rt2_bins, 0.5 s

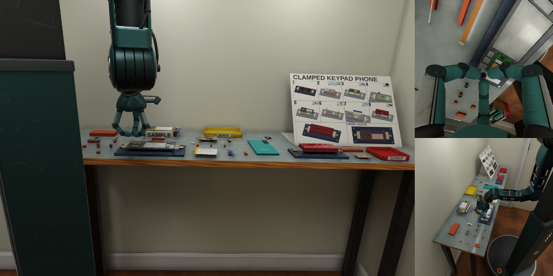R 207 269 46, 0 1 -100, -65 -76 0, 13, tips 0 -14 136, 14 8 137, -13 7 136. Base. Camera -186 -543 296, 65 71 -28, 75 -67 3

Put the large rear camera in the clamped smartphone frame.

0 128 129 116 126 127 128 255 128 128 128 128 128 128 128 128 128 128 128 128
